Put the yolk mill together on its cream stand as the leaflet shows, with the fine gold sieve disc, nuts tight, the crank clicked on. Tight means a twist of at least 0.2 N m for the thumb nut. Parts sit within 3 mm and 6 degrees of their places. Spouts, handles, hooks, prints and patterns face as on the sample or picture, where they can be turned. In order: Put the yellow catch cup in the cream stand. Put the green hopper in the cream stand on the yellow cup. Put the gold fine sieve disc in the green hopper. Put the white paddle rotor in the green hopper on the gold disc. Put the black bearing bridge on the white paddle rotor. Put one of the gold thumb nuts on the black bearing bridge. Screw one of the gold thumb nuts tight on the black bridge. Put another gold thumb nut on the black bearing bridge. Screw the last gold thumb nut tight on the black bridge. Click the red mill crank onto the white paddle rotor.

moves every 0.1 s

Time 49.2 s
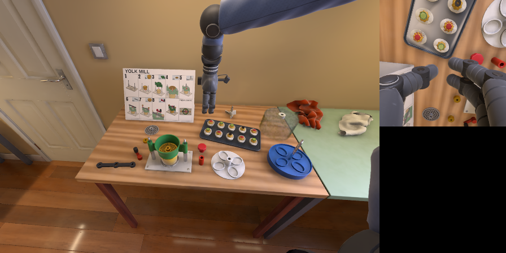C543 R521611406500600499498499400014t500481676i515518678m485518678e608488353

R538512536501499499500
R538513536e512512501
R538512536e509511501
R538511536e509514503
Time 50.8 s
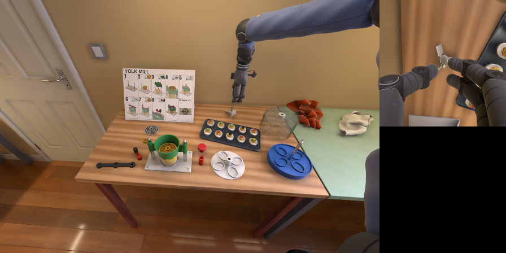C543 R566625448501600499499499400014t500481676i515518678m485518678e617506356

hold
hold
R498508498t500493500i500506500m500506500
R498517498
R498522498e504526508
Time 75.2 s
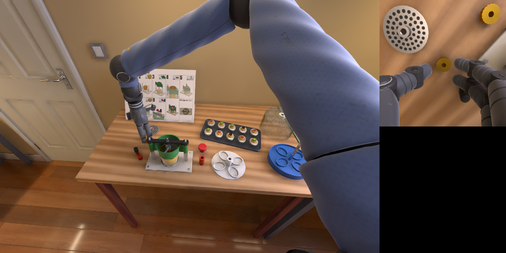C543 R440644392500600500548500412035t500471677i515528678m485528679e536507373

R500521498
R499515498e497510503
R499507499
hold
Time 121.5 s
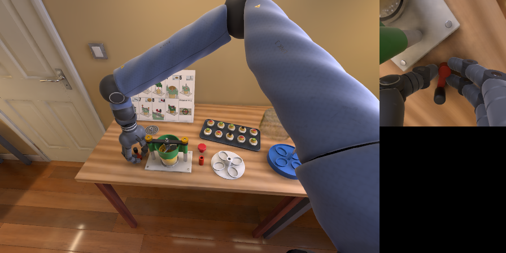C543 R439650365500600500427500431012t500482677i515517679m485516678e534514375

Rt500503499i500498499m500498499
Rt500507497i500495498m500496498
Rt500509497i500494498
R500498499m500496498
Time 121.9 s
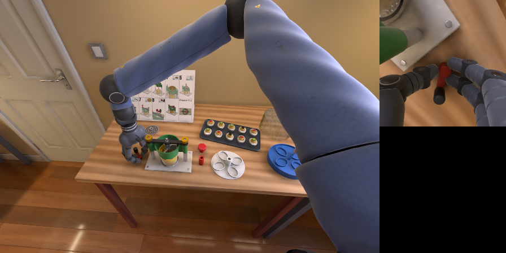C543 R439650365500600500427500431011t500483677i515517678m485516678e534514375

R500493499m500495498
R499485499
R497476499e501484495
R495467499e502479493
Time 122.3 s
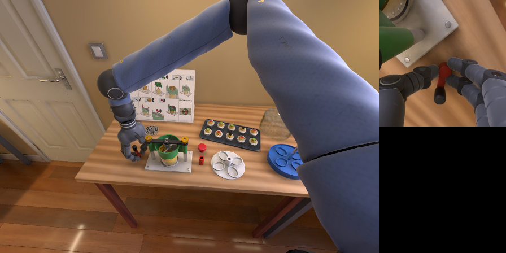C543 R439645365500600500427500431010t500483676i515517678m485516678e535510374

R492458498e501475491
R491452499500498500500i500494498e501472489
R493454499500491499500t500507497m500494498e501471488
R496460499500484499500t500508497i500493498e502474488
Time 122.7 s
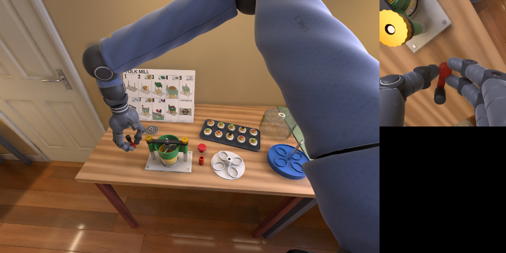C543 R436626365500600500431501427010t500483676i515517678m485516678e535497369

R498463499500481500500t500509496i500492497m500493497e504474488
R501463499500481500500e507474487
R506464498500481500500e510474487
R512467497500481499500
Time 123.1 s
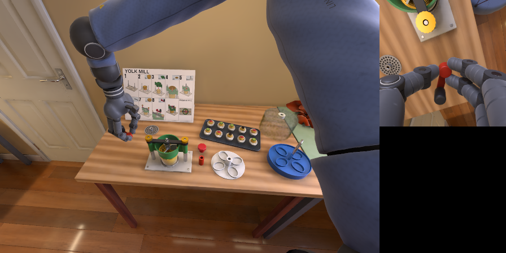C543 R437611365500600501454500411009t500484676i515516678m485515678e539485363

R521474496500481499500
R528483495499481500500
R533491495499480500500
R535497494500481500500e531492495
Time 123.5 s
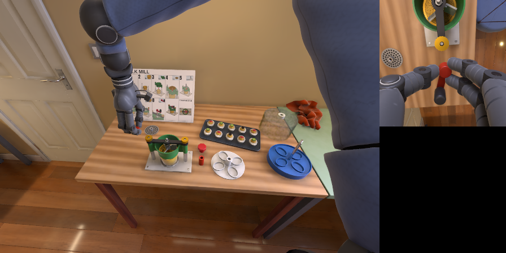C543 R448603363500600500482500402009t500484676i515516678m485515678e551478360

R535501493500481499500e530493495
R535501493500481499500e531495495
R534503494500481499500e532498497
R535504495500481499500e532498496
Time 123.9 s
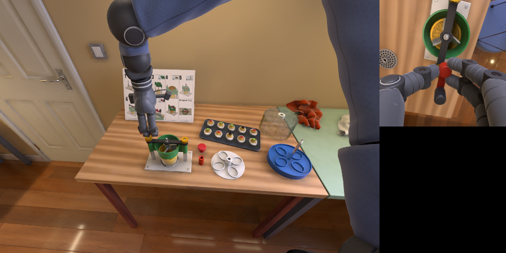C543 R463604361500600500510500401009t500484676i515516678m485515678e564475357

R534505495500481500500e532500496
R532506496500482500500e530502497
R527507497500485499500e525503498
R520506497500485499500e518503498
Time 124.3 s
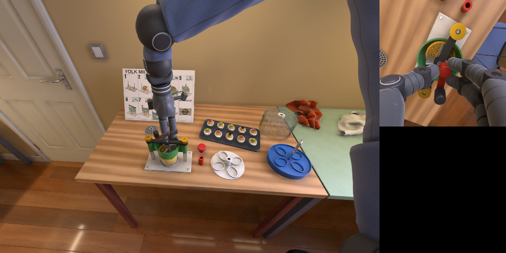C543 R477607360500600500536501407009t500484676i515516678m485515678e576475355

R511503498500477499500e509500498
R503499499500467499500e502496497
R499498499500459499500
R498499498500454500500e498494496
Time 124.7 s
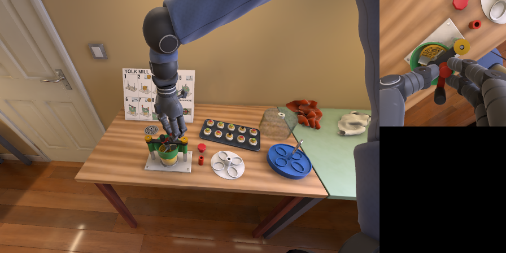C543 R480608359500600500573500432009t500484676i515516678m485515678e578474354

R499499499500452500500
R500499499500452500500e498493495
R499499499500452500500
R499498498500452500500
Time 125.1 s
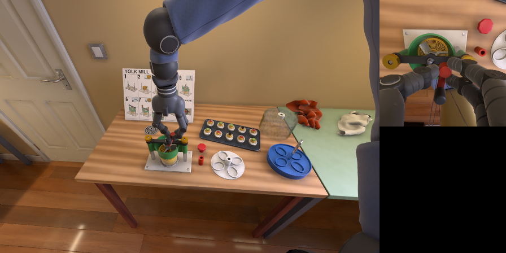C543 R480608359500600500600500496009t500484676i515516678m485515678e576470352

R499498498500452500500e497493495
R499499499500452500500
R499499499500452500500e496493495
R499499499500452500500
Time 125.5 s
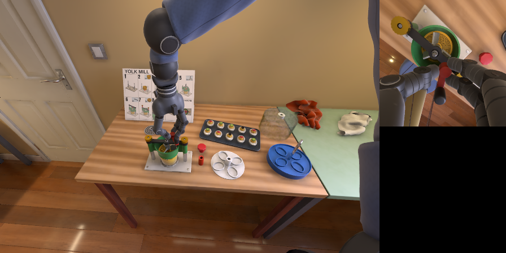C543 R480608359500600499578500563009t500484676i515516678m485515678e574467349

R499499499500452500500e497493495
R500499499500454500500
R499498499500456500500
R499498498500464500500e497494495
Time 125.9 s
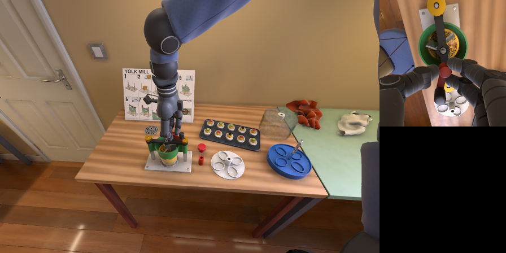C543 R480608359500600499521501598009t500484676i515516678m485515678e573464347

R499499499500474500500
R499499498500484500500
hold
hold
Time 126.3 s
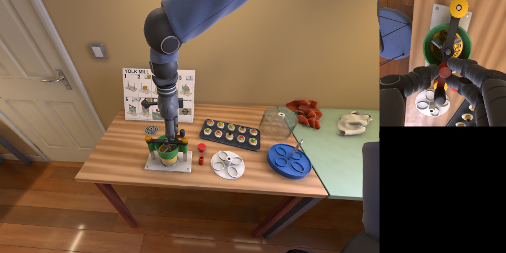C543 R480608359500600499494501600009t500484676i515516678m485515678e572462346

R499499499
R498499499
R495500499
R494500499
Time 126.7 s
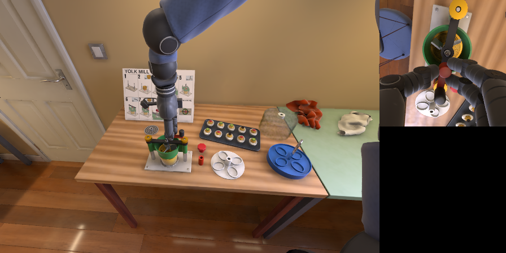C543 R479608359500600499494501600009t500484676i515516678m485515678e571462346

R494500500
R494500500
R494501499
R494500499
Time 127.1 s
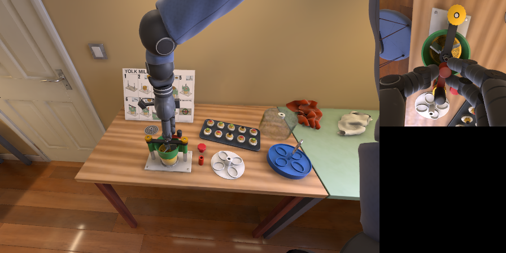C543 R477609360500600499494501600009t500484676i515516678m485515678e569462347

R494500499501501500500
R494500499
R494501499
R494501500
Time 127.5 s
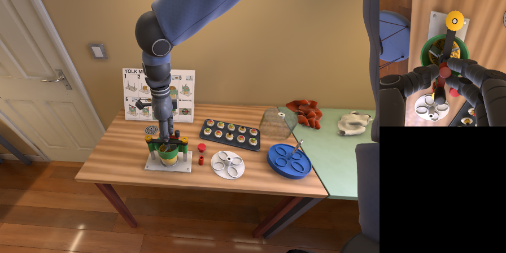C543 R475609360500600500495500600009t500484676i515516678m485515678e566463347

R496502500
R497503499
R499504499
R499505499
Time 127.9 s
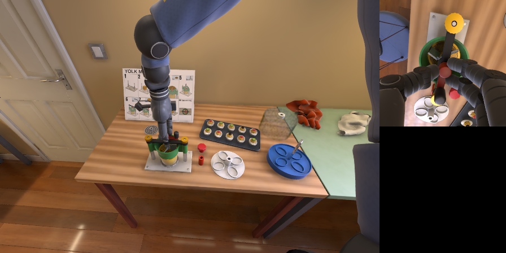C543 R474611360500600500495500600009t500484676i515516678m485515678e565464348

R499505499
R499504498
R499504498
R499503498
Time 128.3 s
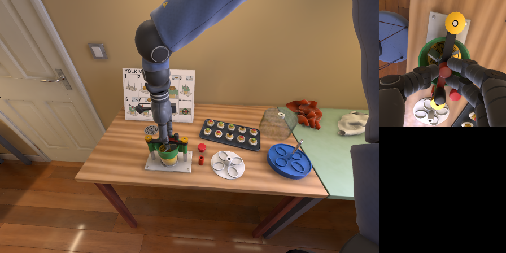C543 R474614360500600500495500600009t500484676i515516678m485515678e564465350

hold
hold
hold
Rt500516493i500486495m500487495
Rt500526487i500478491m500479491
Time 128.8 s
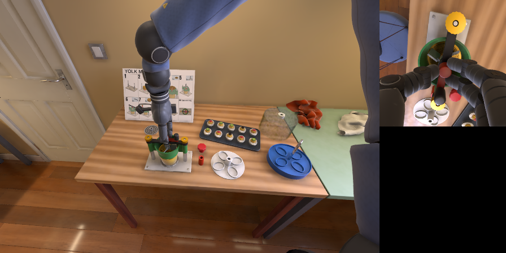C543 R474614360500600500495500600008t500484676i515516678m485514677e564466350

R499500499t500528486i500477490m500478490
R499502499
R500504499t500527486e499503503
R500505499e499503503
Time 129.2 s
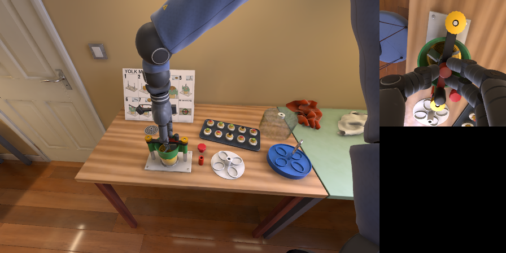C543 R474615360500600500495500600007t500485676i515515677m485514677e564466350

R499507499e499505504
R499508499e499507505
R499510499499500500500e499508507
R499512499
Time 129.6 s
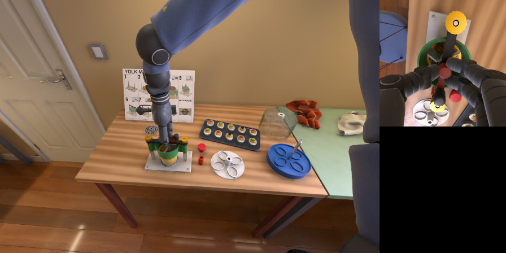C542 R474615361500600500495500600007t500485676i515515677m485514676e563466351

R499513499
R499515499
R499517499
R499499499500500500500
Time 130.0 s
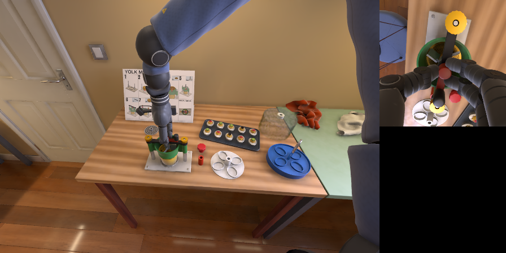C542 R474616361500600500495500600006t500484675i515514676m485513675e562467352

hold
hold
hold
hold
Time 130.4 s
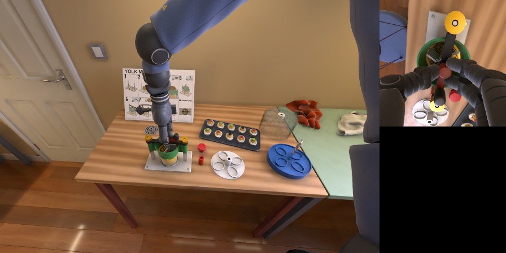C543 R474615360500600500495500600007t500485675i515515677m485514676e563466350

hold
R499498498499500500500t500526487i500480491m500481492
R499496498t500520491i500484494m500485495
R499495499t500516493i500488495m500488496
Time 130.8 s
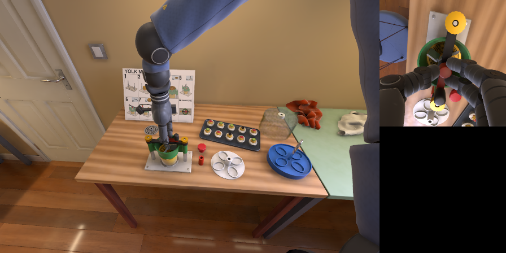C543 R474614360500600499495501600007t500484676i515515678m485514677e564466350

Rt500513495i500489496m500490497
R499498498t500512495i500491496m500492497
R499501498t500510496i500492497
Rm500493498
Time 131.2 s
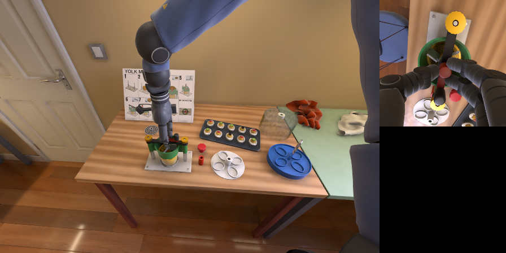C543 R474614360500600499495501600008t500484676i515515678m485514677e564466350

Rt500507497i500494498m500495498
Rt500505498i500496498m500496499
hold
R499499499500501500500m500497499
R499499499500503500500i500495499
